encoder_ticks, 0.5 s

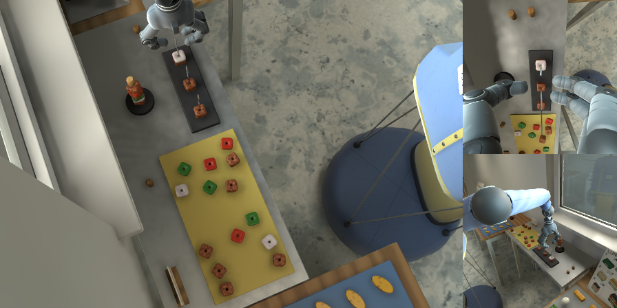R joints 121 45 -124 105 -73 16 -42, 759 -337 160, 1 0 -100, -99 -14 -1, 40, tips 0 -32 159, 15 30 160, -15 30 160. Torso joints 623. Base. Camera 717 324 1342, -4 -28 -96, -99 15 0
3421,2563,633,3243,1213,2234,1569,40,0,-32,159,15,30,160,-15,30,160,623,0,0,2048

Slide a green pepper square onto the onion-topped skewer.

3416,2522,679,3259,1194,2250,1871,40,0,-32,159,15,31,160,-15,30,160,623,0,0,2048
